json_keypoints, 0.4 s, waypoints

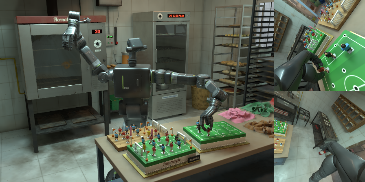R 376 -333 591, 0 0 -100, 100 0 0, 96, tips 15 -12 123, 21 106 124, 4 106 125, -13 107 122, -28 104 102. L 504 528 113, 28 14 -95, -44 90 0, 18, tips 15 -30 125, 24 -63 126, 6 -63 125, -10 -42 56, -22 -41 52. Base. Camera 1995 283 756, -96 -12 -26, -12 99 -1
{"right": {"points": [376.0, -332.6, 711.1, 317.9, -332.9, 591.1, 433.9, -333.1, 591.0], "thumb": [14.9, -12.0, 123.1], "index": [21.1, 105.6, 124.2], "middle": [3.9, 106.3, 125.3], "ring": [-12.5, 106.7, 121.6], "little": [-28.2, 104.4, 102.2]}, "left": {"points": [470.8, 511.3, 227.0, 496.1, 545.4, 113.2, 512.9, 511.4, 113.1], "thumb": [15.0, -29.7, 124.6], "index": [24.0, -62.7, 125.7], "middle": [6.2, -62.5, 125.1], "ring": [-9.9, -42.3, 56.4], "little": [-21.8, -40.9, 51.9]}, "base": [0.0, 0.0, 0.000]}

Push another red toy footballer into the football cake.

{"right": {"points": [376.0, -333.0, 711.1, 317.9, -332.8, 591.2, 433.9, -332.9, 591.1]}, "left": {"points": [469.8, 508.6, 247.3, 493.4, 546.2, 133.5, 513.7, 505.2, 133.3], "thumb": [15.1, -26.8, 124.6], "index": [24.0, -66.5, 125.7], "middle": [6.1, -66.8, 125.1], "ring": [-9.8, -40.0, 62.3], "little": [-20.9, -38.5, 56.9]}, "base": [0.3, -0.1, -0.002]}
